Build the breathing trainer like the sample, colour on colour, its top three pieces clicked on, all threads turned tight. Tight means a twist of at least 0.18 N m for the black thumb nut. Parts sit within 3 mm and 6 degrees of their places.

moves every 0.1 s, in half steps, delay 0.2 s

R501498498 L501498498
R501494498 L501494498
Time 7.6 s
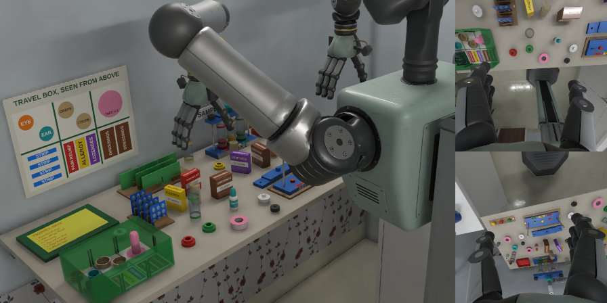C525 R576630628501600500418501443126t500425645i523574647m500574647r477574647e650549614 L480638581500600500582500557126t500576645i523426647m500426647r477426647e477556506

R501484498e496486502 L501484498e499486504
R502470497e496470502 L502468497e499470504
R502456497e497458500 L502456497e502460504
R502448497e495456496 L502448497e504456505
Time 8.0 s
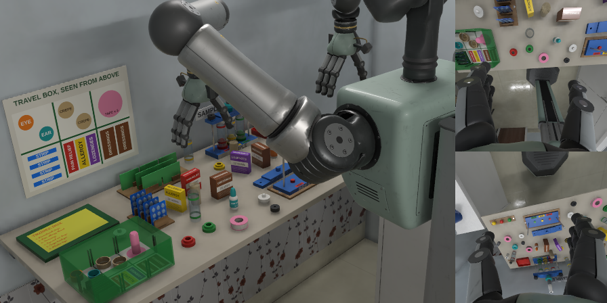C525 R576625628501600500418501443126t500425645i523574647m500574647r477574647e650545614 L480633581500600500582500557126t500576645i523426647m500426647r477426647e477553506

R501450498e496458499 L503450500e504458505
R501458498e494460501 L503458500e501462506
R501464498e496462502 L501462498e499462504
R501460498e496460502 L501460498e499460504
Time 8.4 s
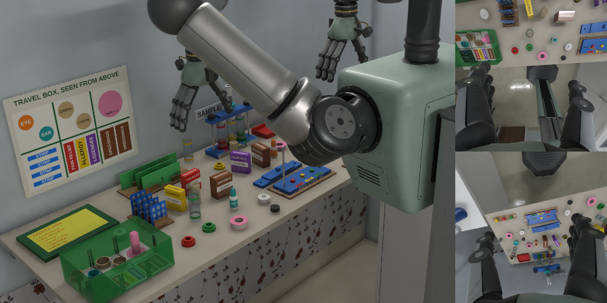C525 R576616628501600500418500443126t500425645i523574647m500574647r477574647e650536613 L480624581500600500582500557126t500576645i523426647m500426647r477426647e477543506

R502456497e496458502 L502458497e499460504
R502458497e496460502 L502458497e499460504
R502460497e496460502 L502458497e501460506
R502462497e496462502 L501462498e501462506
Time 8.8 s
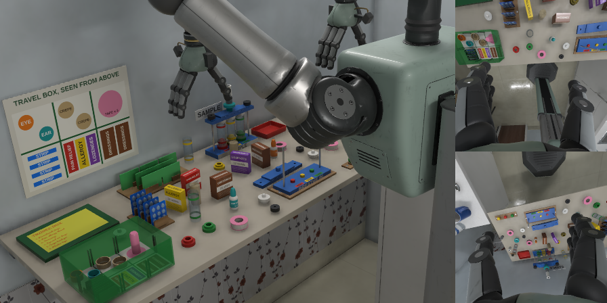C525 R576606628501600500418501443126t500425645i523574647m500574647r477574647e650526613 L480614581500600500582500557126t500576645i523426647m500426647r477426647e477534506

R501470498e495466506 L501470498e498466506
R501484498e495478506 L501484498e496480505
Re496494505
hold
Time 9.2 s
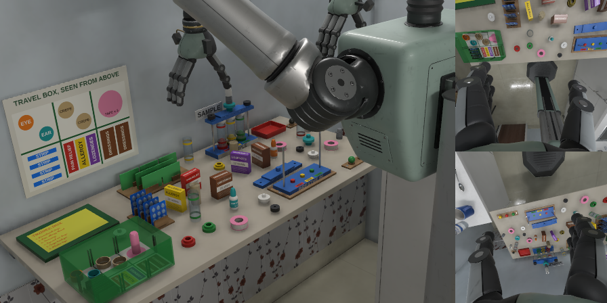C525 R576601628501600500418501443126t500425645i523574647m500574647r477574647e650519614 L480609581500600500582500557126t500576645i523426647m500426647r477426647e477527507

hold
hold
hold
R504496498
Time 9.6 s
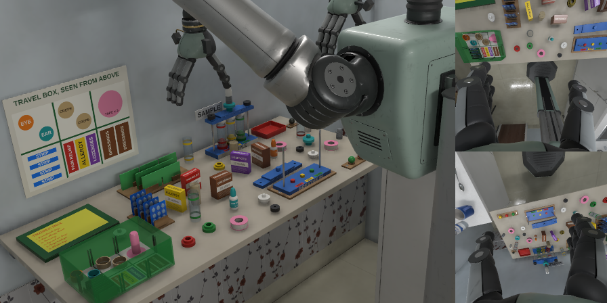C525 R576601628501600500418501443126t500425645i523574647m500574647r477574647e650520614 L480609581500600500582500557126t500576645i523426647m500426647r477426647e477527507

R506496502
R508496506502502501500
R513494509
R518490513503504502500
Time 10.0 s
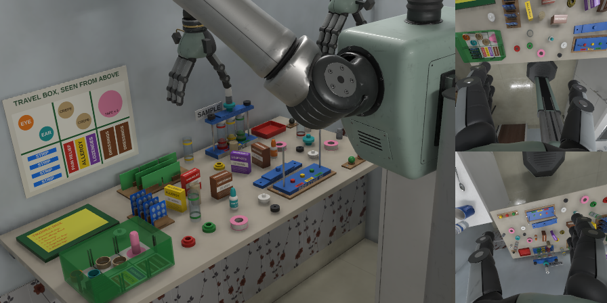C525 R576600629500600500418501443126t500425645i523574647m500574647r477574647e651520614 L480609581500600500582500557126t500576645i523426647m500426647r477426647e477527506

R523488516503504502500e520494490
R529488521503504502500e523492485
R534486522504506505500e529496487
R537484524505506506500e534500488
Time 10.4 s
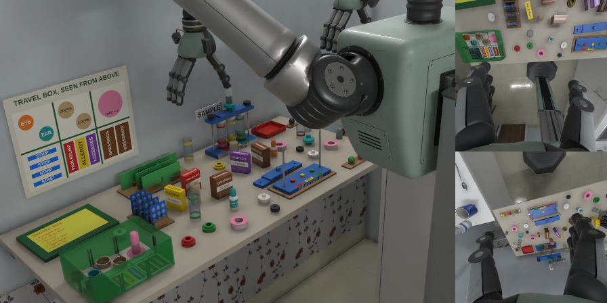C525 R582598634498600503416500446126t500425645i523574647m500574647r477574647e656519612 L480609581500600500582500557126t500576645i523426647m500426647r477426647e477527506

R542484528505506506500e536500484
R546484529504506505500e537502483
R549484528504508505500e541502481
R553484529505508506500e547506480
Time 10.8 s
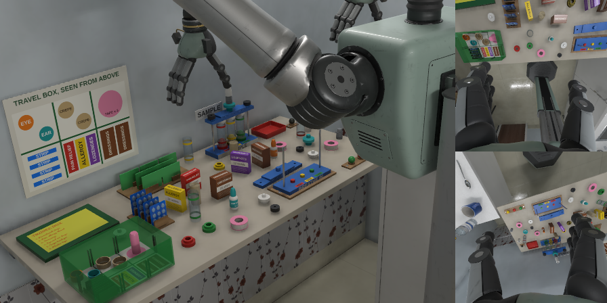C525 R590595639494600506414498449126t500425645i523574647m500574647r477574647e665519608 L480609581500600500582500557126t500576645i523426647m500426647r477426647e477527507

R556486526504506508500e551510480
R561490525503506510500e555514478 L502498497
R560494524503508510500e555518478
R559496521502506511500e555524478
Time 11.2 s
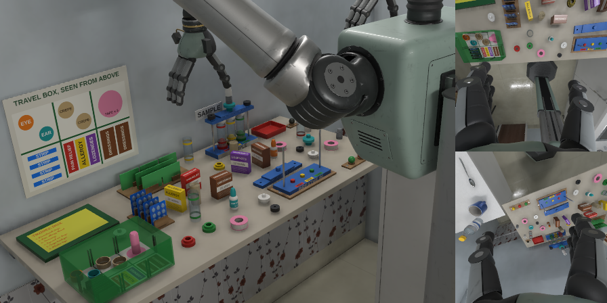C525 R602593646488599509411493454126t500425645i523574647m500574647r477574647e678522603 L480609581500600500582500557126t500576645i523426647m500426647r477426647e477527507

R559500518502504511500e557528480
R557506514501504513500e557534480
R552512510499502514500e556540481
R547518507499500514500e553546484
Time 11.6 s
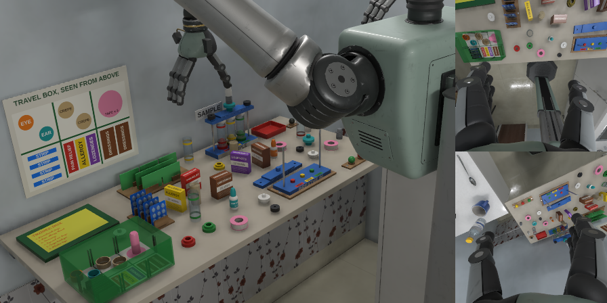C525 R616594651477597510411483458126t500425645i523574647m500574647r477574647e691529598 L480609581500600500582500557126t500576645i523426647m500426647r477426647e477527507

R542522503499498514500e551550488
R533526502498496516500e546554491
R524532498498494516500e541558495
R514536495497492518500e537562500
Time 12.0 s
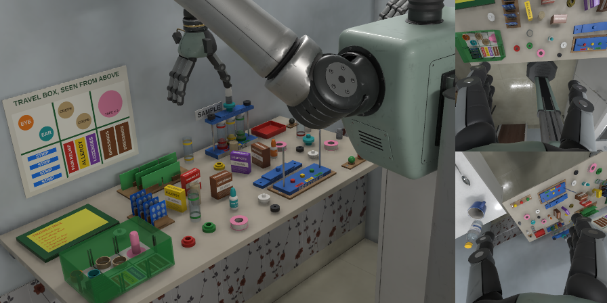C525 R624599652465593508415471456126t500425645i523574647m500574647r477574647e703541595 L480609581500600500582500557126t500576645i523426647m500426647r477426647e477527507

R503538492497488518500
R493540490498486516500
R482542487500484517500e519570514
R473540483500480517500e511572523
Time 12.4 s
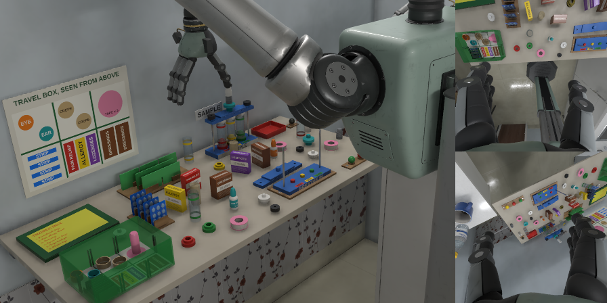C525 R624607651453588503423461450126t500425645i523574647m500574647r477574647e710555595 L480609581500600500582500557126t500576645i523426647m500426647r477426647e477527507

R463538480501476516500e500566530
R455536477502474514500e495562534
R446534473502472514500e485562541
R440530471503470512500e481556546
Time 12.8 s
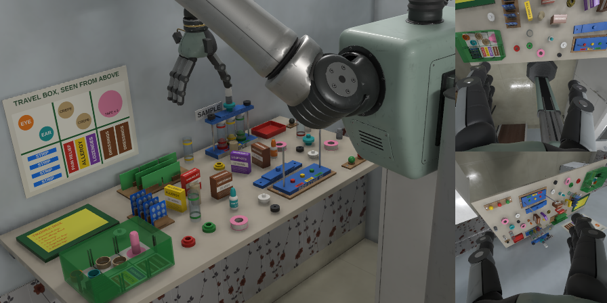C525 R616616647443582494438452437126t500425645i523574647m500574647r477574647e712570600 L480609581500600500582500557126t500576645i523426647m500426647r477426647e477527507

R436526469506470512500e473548547
R436520466507468510500e468540548
R435516463510466507500e462530549
R438518463511466505500e460524548
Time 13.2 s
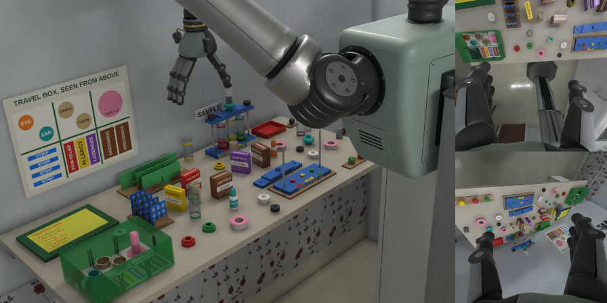C525 R600623640438576481463451421126t500425645i523574647m500574647r477574647e707580610 L480609581500600500582500557126t500576645i523426647m500426647r477426647e477527507

R443516463512466504500e456516547
R449516465513464502500e454504546
R456518468516466499500e454496543
R464518471517466497500e455490541
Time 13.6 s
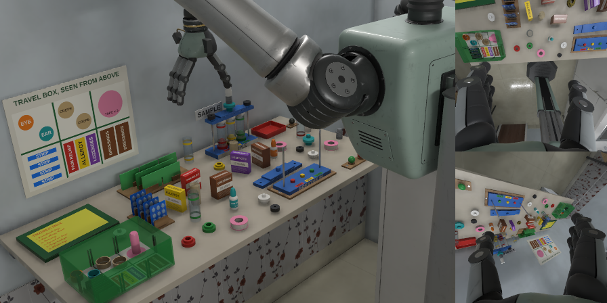C525 R588627633443577472487458410126t500425645i523574647m500574647r477574647e697583620 L480609581500600500582500557126t500576645i523426647m500426647r477426647e477527507

R470518473518466496500e454480536
R478518479517468493500e454472533
R486518485519468491500e456470530
R493518490519470491500e456466523
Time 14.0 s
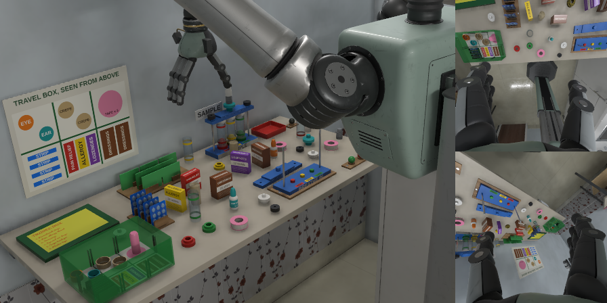C525 R583631628452583470507469405126t500425645i523574647m500574647r477574647e688579628 L480609581500600500582500557126t500576645i523426647m500426647r477426647e477527507

R498518493520472490500e461460519
R503516500520474490500e465458514
R509512504518476489500e465460511
R513510509519476487500e466458510
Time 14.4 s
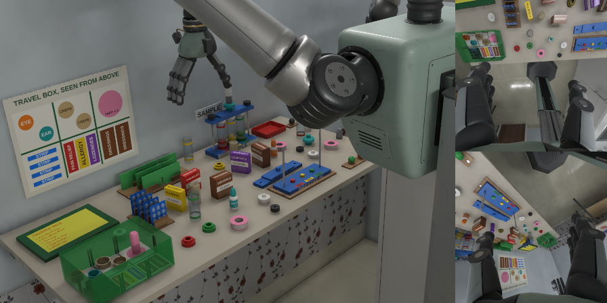C525 R582636628465590473526482405126t500425645i523574647m500574647r477574647e680571631 L480609581500600500582500557126t500576645i523426647m500426647r477426647e477527506

R515508511519478487500e468458506
R517506515517482487500e472456502
R520502517517484487500e474456498
R523500516517484487500e478458496
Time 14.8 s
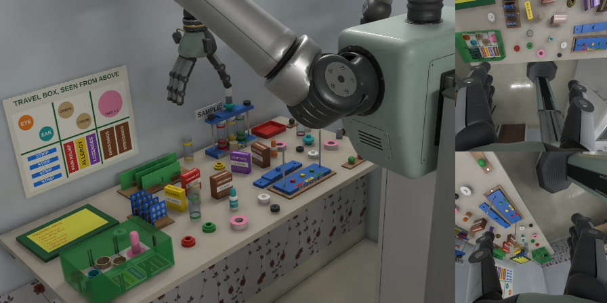C525 R586638631478596481541491409126t500425645i523574647m500574647r477574647e674562632 L480609581500600500582500557126t500576645i523426647m500426647r477426647e477527506

R524498518514486488500e479460495
R523496519514488488500e482464494
R523496519513490489500e482468494
R523496516510492490500e485470494
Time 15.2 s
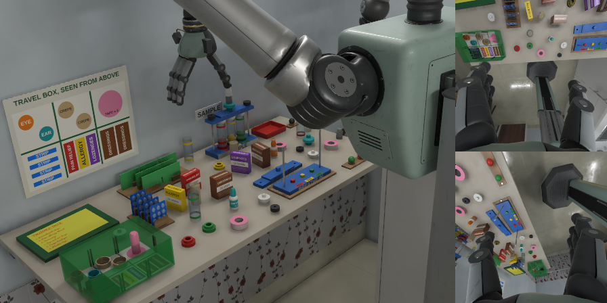C525 R591638636489599490550497413126t500425645i523574647m500574647r477574647e671553631 L480609581500600500582500557126t500576645i523426647m500426647r477426647e477527506

R521494515509492491500e488472493
R518494513509494491500e488476493
R516492512507496493500e489480495
R514494508506496495500e491484496
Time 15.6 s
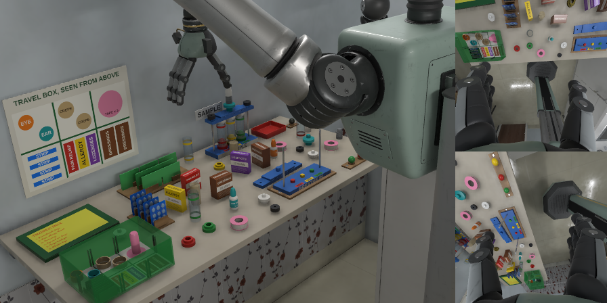C525 R596637641497600497555499416126t500425645i523574647m500574647r477574647e669547629 L480609581500600500582500557126t500576645i523426647m500426647r477426647e477527506

R511494505505496496500e492488497
R508496503502498497500e491492499
hold
hold
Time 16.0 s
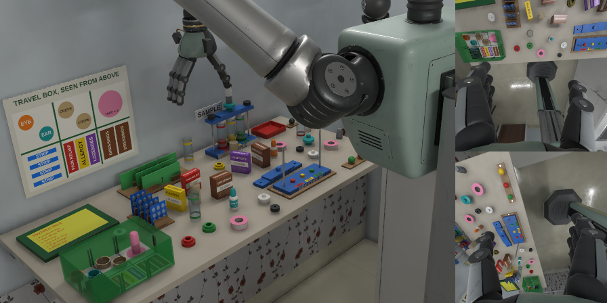C525 R598636642500600500557500418126t500425645i523574647m500574647r477574647e669545628 L480609581500600500582500557126t500576645i523426647m500426647r477426647e477527506

hold
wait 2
R502496494
hold
hold
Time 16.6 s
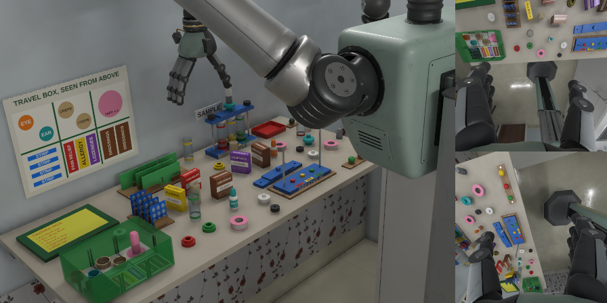C525 R598636642500600499557500418126t500425645i523574647m500574647r477574647e669545628 L480609581500600500582500557126t500576645i523426647m500426647r477426647e477527506

hold
B504500497
B513500490
B524500482
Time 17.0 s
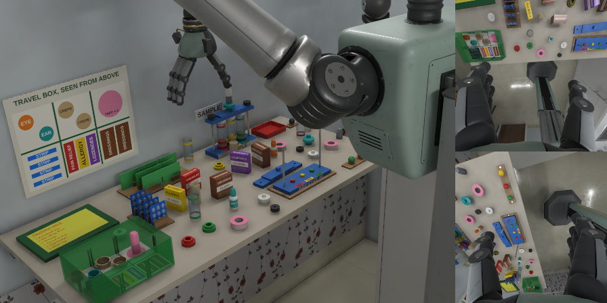C525 R599636642500600500556500417126t500425645i523574647m500574647r477574647e669545628 L480609582500600500582500557126t500576645i523426647m500426647r477426647e477527507

B534500475
B542499469
B546499467
B547499466
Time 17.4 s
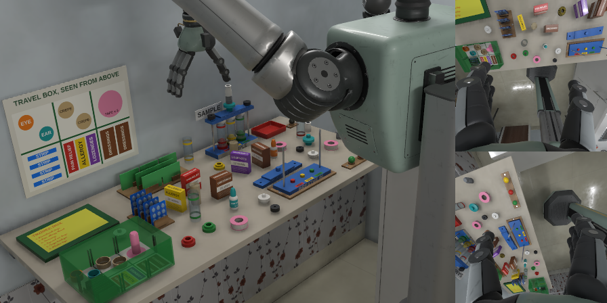C525 R600636653500600500550500414126t500425645i523574647m500574647r477574647e669545635 L478609602500600500586500551126t500576645i523426647m500426647r477426647e469527528

B542499468
B535499473
B527500479
B517500486
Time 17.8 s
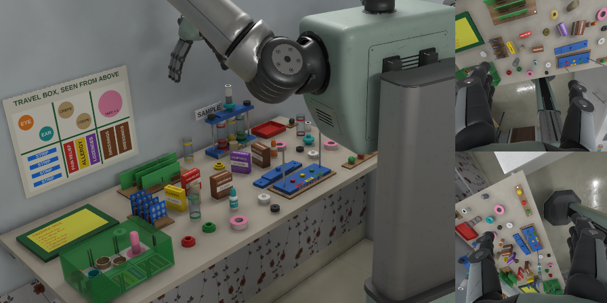C525 R605636671500600499541499409126t500425645i523574647m500574647r477574647e672545643 L477609632500600500591500541126t500576645i523426647m500426647r477426647e462527556

B507500495
hold
hold
hold
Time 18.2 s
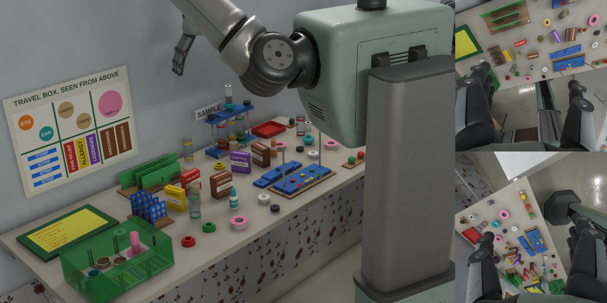C525 R606636673500600499539500408126t500425645i523574647m500574647r477574647e672545645 L478609636500600500592500540126t500576645i523426647m500426647r477426647e460527563

hold
hold
hold
hold
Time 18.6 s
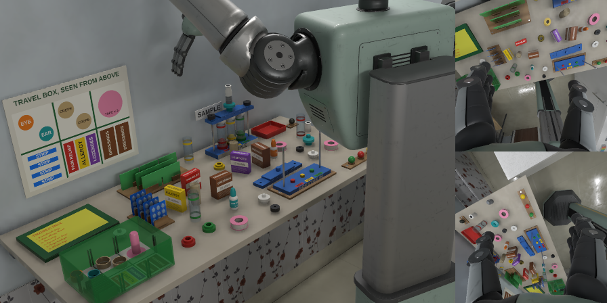C525 R606636673500600499539500408126t500425645i523574647m500574647r477574647e672545645 L478609636500600500592500540126t500576645i523426647m500426647r477426647e460527563

hold
hold
L502524511500488500500t500498500i500502500m500502500r500502500
L504552532500474500500t500494500i500506500m500506500r500506500
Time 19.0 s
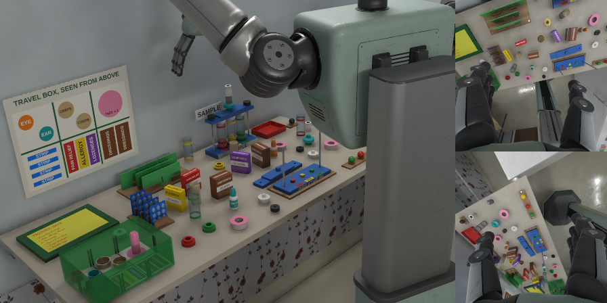C525 R606636672500600500539500408126t500425645i523574647m500574647r477574647e672545645 L478609636500600500591500541126t500576645i523426647m500426647r477426647e460527563

L502574551500464500500t500491500i500509500m500509500r500509500
L505586561500456500500t500490500i500510500m500510500r500510500
L507596562500452500500t500490500i500510500m500510500r500510500
L505594561502452501500t500492500i500510500m500510500r500510500
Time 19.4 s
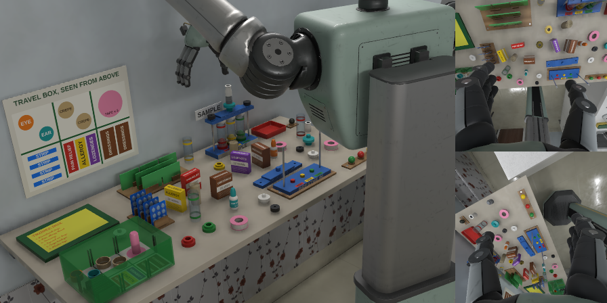C525 R606636673500600499539500408126t500425645i523574647m500574647r477574647e672545645 L478624646500600499578500562114t500567645i523435647m500435647r477435647e460535575

L505590558502452501500t500493500i500511500m500511500r500511500
L506592559502452501500t500494500i500511500m500511500r500511500
L506592559502454501500t500494500i500511500m500511500r500511500
L505594558502454501500t500493500i500511500m500511500r500511500
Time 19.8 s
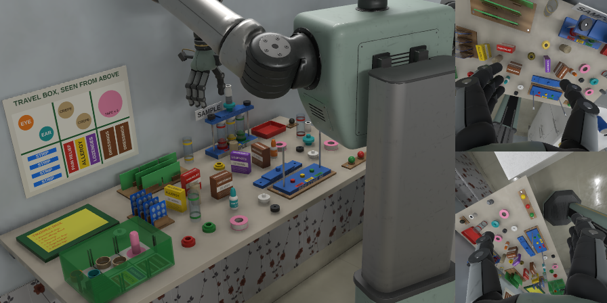C525 R606636672500600500539500408126t500425645i523574647m500574647r477574647e672545645 L480645660500600499550501586093t500559646i523448647m500448647r477448647e464549592

L504598552502458501500t500492499i500511500m500511500r500511500
L503600544502466501500t500491499i500512500m500512500r500512500
L503594527503478500500t500490500i500510500m500510500r500510500e531570540
L502586511504490501500t500490500i500505500m500505500r500505500
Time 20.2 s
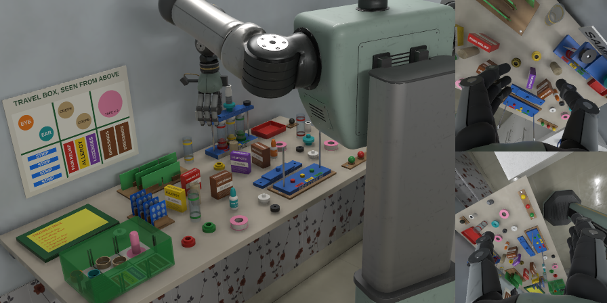C525 R606636673500600499539500408126t500425645i523574647m500574647r477574647e672545645 L481670674500600498519502598069t500550645i523463647m500463647r477463647e471567604

L500574500503496502500t500490500i500503500m500503500r500503500e509564514
L498562496t500490500
L498550496t500498499i500503499m500503499r500503499
L500532497t500486497i500509498m500509498r500509498
